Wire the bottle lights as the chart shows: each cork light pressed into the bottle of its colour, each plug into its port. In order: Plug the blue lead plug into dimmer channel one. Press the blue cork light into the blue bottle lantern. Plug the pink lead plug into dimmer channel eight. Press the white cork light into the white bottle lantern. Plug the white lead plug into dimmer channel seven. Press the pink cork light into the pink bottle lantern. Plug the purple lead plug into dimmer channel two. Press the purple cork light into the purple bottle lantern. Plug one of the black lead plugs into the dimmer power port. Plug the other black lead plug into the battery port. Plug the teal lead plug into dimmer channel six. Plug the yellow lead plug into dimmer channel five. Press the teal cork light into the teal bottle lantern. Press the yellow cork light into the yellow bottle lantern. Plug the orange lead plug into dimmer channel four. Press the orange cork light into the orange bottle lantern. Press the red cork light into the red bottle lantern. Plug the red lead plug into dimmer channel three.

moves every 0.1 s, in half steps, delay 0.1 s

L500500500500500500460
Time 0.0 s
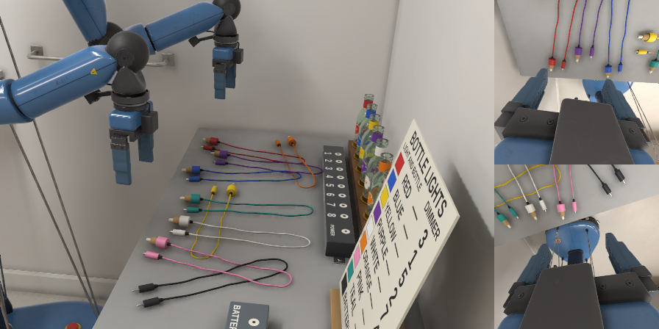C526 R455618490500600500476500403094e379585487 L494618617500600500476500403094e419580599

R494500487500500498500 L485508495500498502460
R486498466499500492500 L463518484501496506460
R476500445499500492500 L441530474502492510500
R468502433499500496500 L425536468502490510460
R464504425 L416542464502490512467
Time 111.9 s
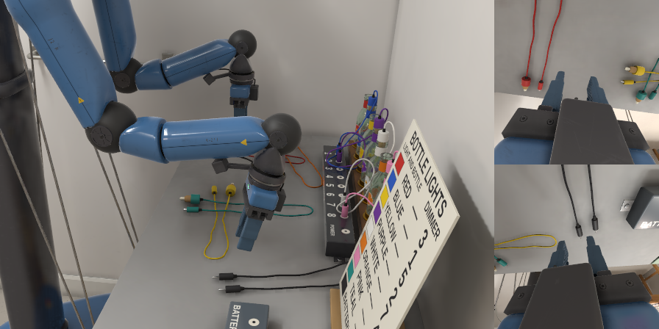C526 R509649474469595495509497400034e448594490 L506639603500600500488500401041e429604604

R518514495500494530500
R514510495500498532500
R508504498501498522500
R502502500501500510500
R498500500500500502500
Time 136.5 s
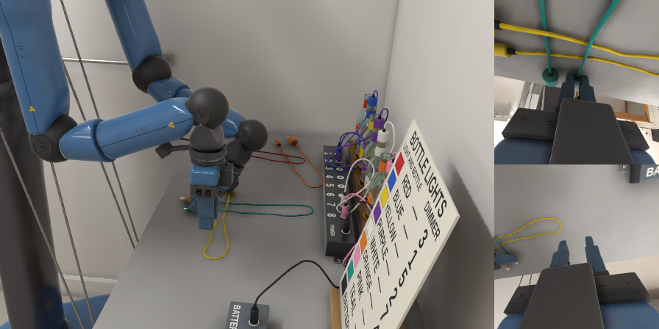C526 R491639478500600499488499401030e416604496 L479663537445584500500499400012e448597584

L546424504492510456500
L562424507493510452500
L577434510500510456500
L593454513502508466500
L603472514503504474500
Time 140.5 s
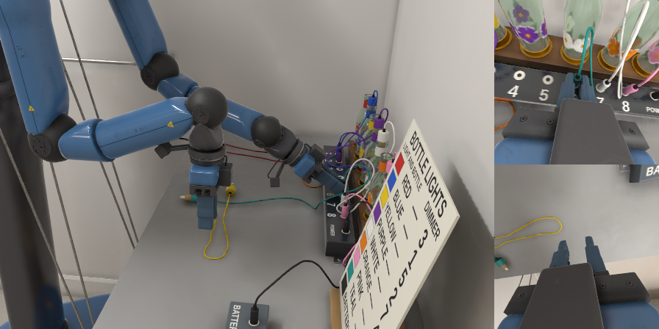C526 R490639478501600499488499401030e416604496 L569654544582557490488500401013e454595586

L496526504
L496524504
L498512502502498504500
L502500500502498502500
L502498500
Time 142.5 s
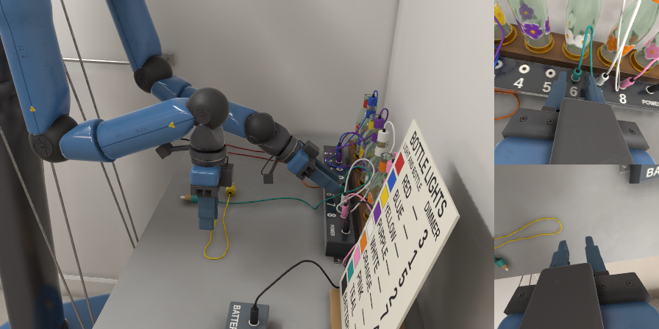C526 R491640478500600499488499401030e416604496 L561649545580559491489500401035e443600591

L408452511503502524500
L411462513506508532500
L413474513506518538500
L421488512508526540500
L433502514510534538500
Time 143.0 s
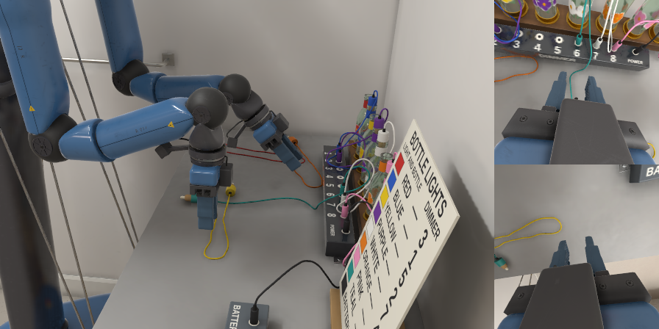C526 R490639478500600499488499401030e416604496 L536638549560579487479500402035e432603597

L443510515512540535500
L447512517514540533500
L447510517516540531500
L447510519520540531500
L449512521522540531500
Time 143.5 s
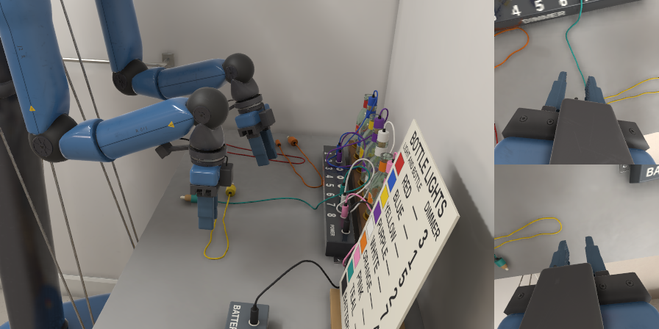C526 R491639478500600499488499401030e416604496 L520641553527595483445500417035e435603597

L449514521524540529500
L449514523525540525500
L449516525527540523500
L449518525527542521500
L451520525527542519500
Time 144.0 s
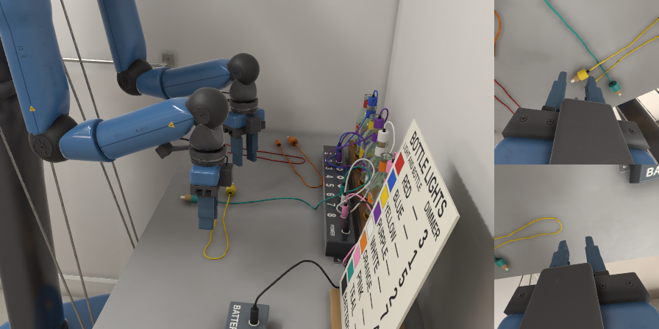C526 R491639478500600499488499401030e416604496 L506645559500600501417501444035e437602596

L451522527529542514500
L451520527527544511500
L455518524524540507500
L463516522524536501500
L473512517522528499500
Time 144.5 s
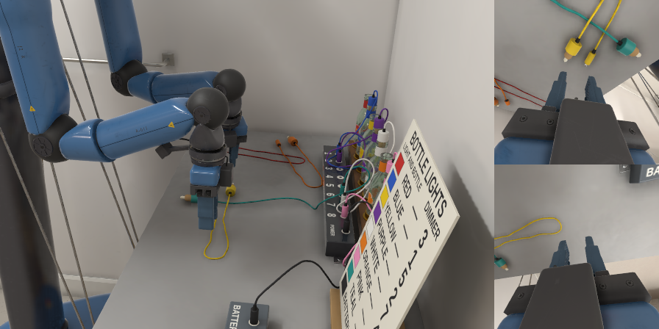C526 R491639478500600499488499401030e416604496 L493650566496596528402501481035e430603597

L483506511518520499500
L490504507510512499500
L496502502504504500500
hold
hold
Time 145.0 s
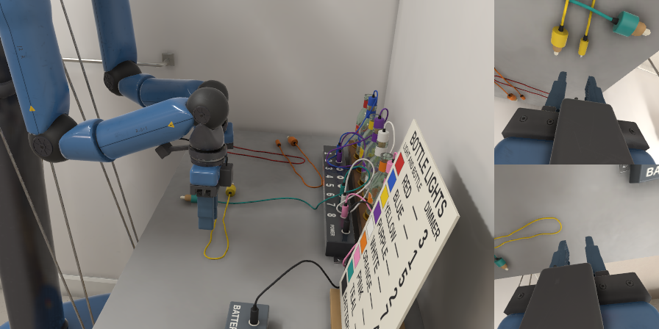C526 R491639478500600499488499401030e416604496 L490652569501592539400504495035e428603598

L499512488504500504483
L499526476510498507500
L500534472518496507500
R500500498 L503538474524496505500
L501538482520498501500
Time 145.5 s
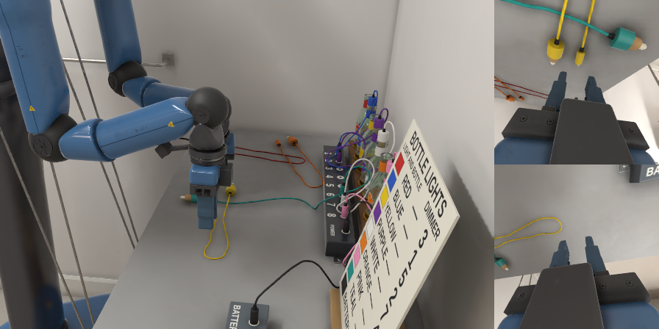C526 R490639478500600499488499401030e416604496 L490658564497587549400500493025e435602589

L499538490514500501500
L500530498508500500500
L500518502
L498510502500500500500
hold
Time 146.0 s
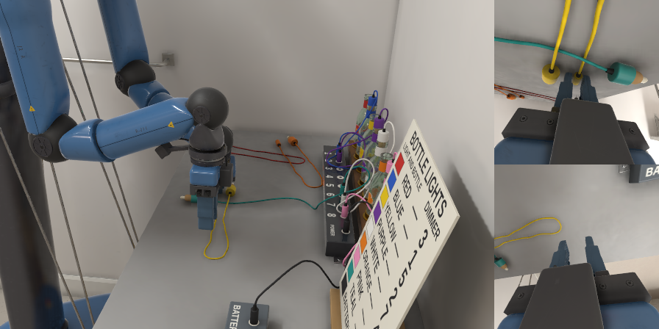C526 R490639478500600499488499401030e416604496 L490666562496582557400500492017e439600585

hold
L500500500500500500483
hold
hold
hold
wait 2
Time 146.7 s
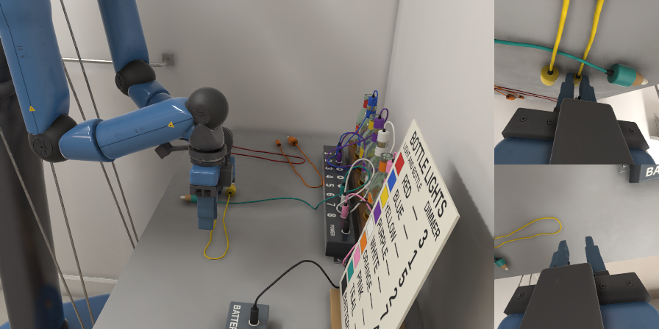C526 R490639478500600499488499401030e416604496 L490666562496582558400500492013e439600585

hold
hold
L504480500494496498500
L512456497484492497500
L524434493470488492500
L534420490457484484500
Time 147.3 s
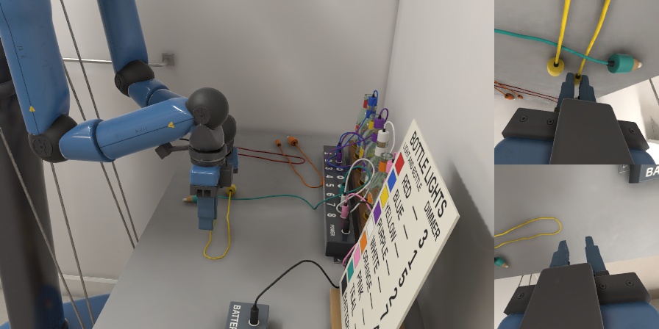C526 R490639478500600499488499401030e416604496 L493657561496589546401502487013e437601589

L542424492455478484500
L548438491459470490500
L558460493470462496500
L566478494478456499500
L572484494480454497500
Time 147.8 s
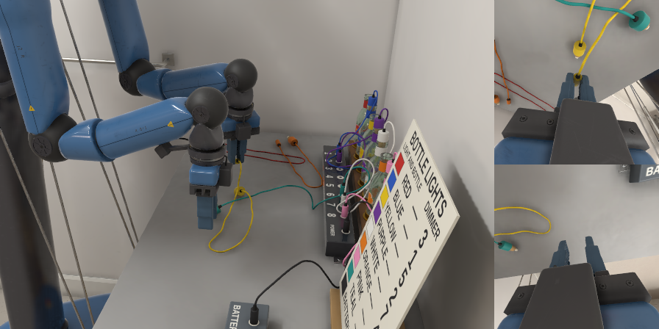C526 R490639478500600499488499401030e416604496 L507643559495599512410501455013e442600592

L574486496481454491500
L570486496479456483500
L568486496475458477500
L568486496477460473500
L570486498478460471500
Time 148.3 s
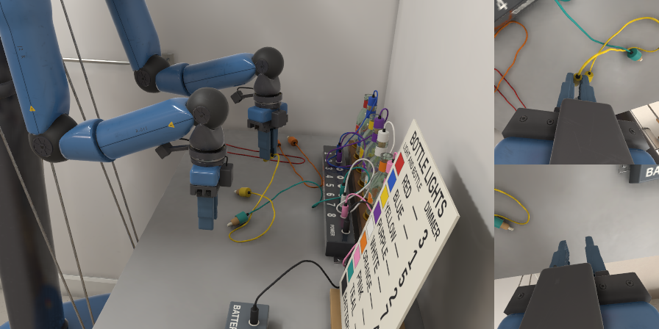C526 R490639478500600499488499401030e416604496 L527639558510599492437500423013e449599593

L572486498480460469500
L572486498482460469500
L570484500486460467500
L572484502488462467500
L580492502490464464500
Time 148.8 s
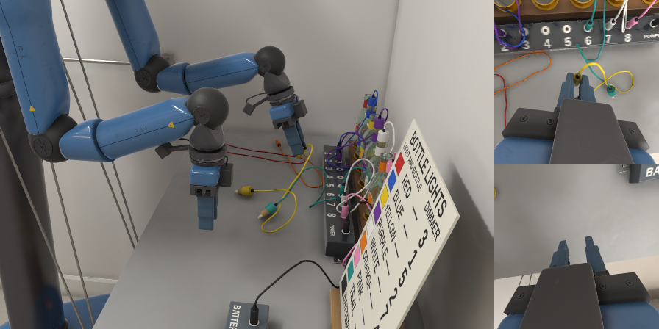C526 R490639478500600499488499401030e416604496 L547635558543589487470500405013e449599594

L588502499492466464500
L584516495496478470500
L574528494499490478500
L556526495499496486500
L536520496500500492500
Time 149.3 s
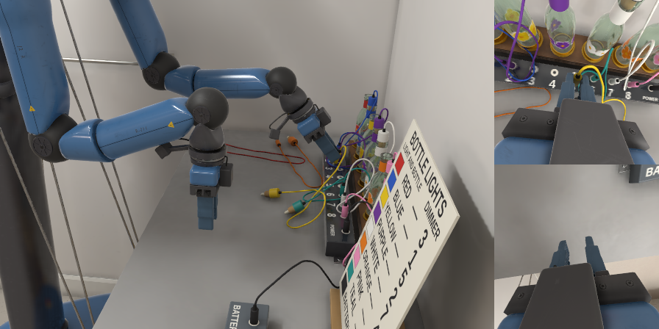C526 R491639478500600499488499401030e416604496 L568640557564576493489500401013e456596591

L516510497
hold
L498500500
hold
hold
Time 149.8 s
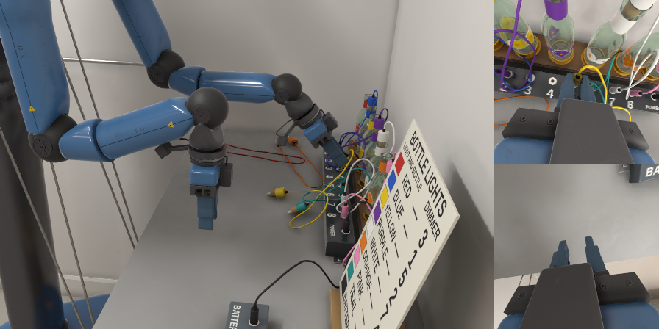C526 R490639478500600499488499401030e416604496 L570641557565575492488500401013e457595590

hold
hold
hold
hold
hold
